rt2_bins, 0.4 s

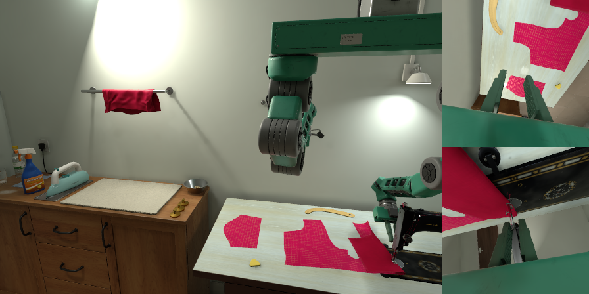R 172 -198 823, -76 -1 -65, 1 -100 0, 14. L 369 161 1069, 0 0 -100, -100 0 0, 35. Base. Camera -848 254 1448, 94 23 -25, 23 -97 -1

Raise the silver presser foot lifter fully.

0 142 128 139 128 114 129 231 128 128 128 128 128 128 170 128 128 128
